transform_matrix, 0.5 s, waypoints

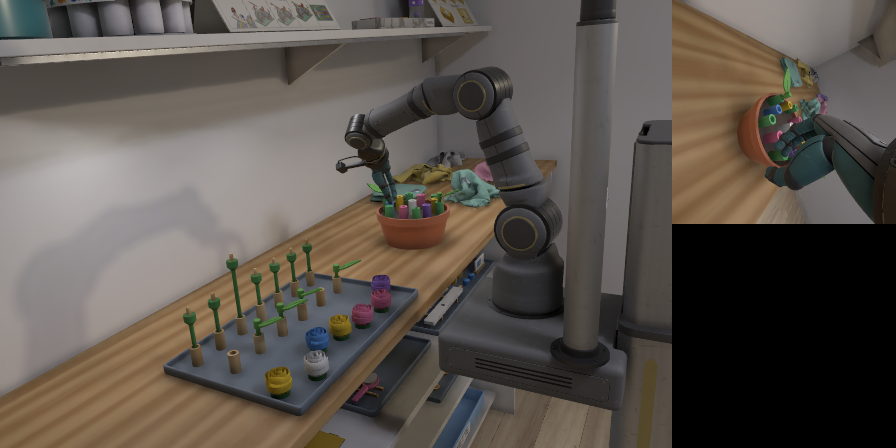R 437 -183 162, -27 -8 -96, 29 -96 0, 23, tips 12 21 104, 20 57 105, 6 57 105. Base. Camera -167 1029 524, 51 -81 -30, -85 -51 -8
matrix: 0.918 0.291 -0.270 0.437 0.279 -0.957 -0.083 -0.183 -0.283 0.001 -0.959 0.162; gripper: 0.023; thumb: 0.012 0.021 0.104; index: 0.020 0.057 0.105; middle: 0.006 0.057 0.105
base: 0.000 0.000 0.000

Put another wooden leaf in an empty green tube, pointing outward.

matrix: 0.865 0.349 -0.359 0.462 0.320 -0.937 -0.139 0.028 -0.385 0.005 -0.923 0.131; thumb: 0.012 0.020 0.104; middle: 0.006 0.058 0.105
